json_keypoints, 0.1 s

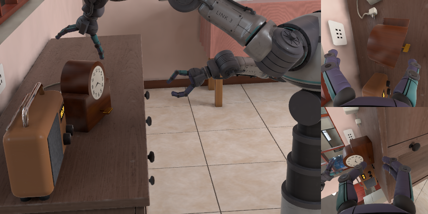R 391 120 56, 62 70 -35, -33 -17 -93, 26, tips 0 -19 96, 8 18 97, -8 19 97. L 502 355 211, 51 3 -86, -75 -48 -46, 83, tips 0 63 88, 8 -62 89, -8 -62 89. Camera -497 1123 539, 63 -68 -38, -74 -67 -4
{"right": {"points": [316.0, 35.9, 97.4, 398.2, 124.0, 77.4, 383.0, 116.2, 34.2], "thumb": [0.0, -19.1, 95.8], "index": [7.6, 18.3, 96.6], "middle": [-7.6, 19.0, 96.7]}, "left": {"points": [440.6, 351.3, 313.9, 462.8, 329.8, 187.0, 540.2, 379.2, 234.2], "thumb": [0.0, 62.7, 87.9], "index": [7.6, -62.1, 88.5], "middle": [-7.6, -61.7, 88.6]}}

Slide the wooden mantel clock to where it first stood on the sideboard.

{"done": true}
